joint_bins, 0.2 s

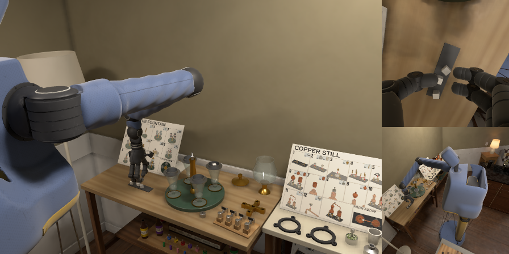R joints 88 19 -116 93 -64 -4 -19, 743 -37 58, 0 -1 -100, -100 -5 0, 23, tips 0 -24 159, 15 22 161, -15 22 161. Torso joints 903. Base. Camera -539 -864 891, 87 36 -35, 36 -93 -6

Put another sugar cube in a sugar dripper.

126 127 128 127 129 127 127 39 128 128 128 128 128 128 128 128 128 128 128 128 128
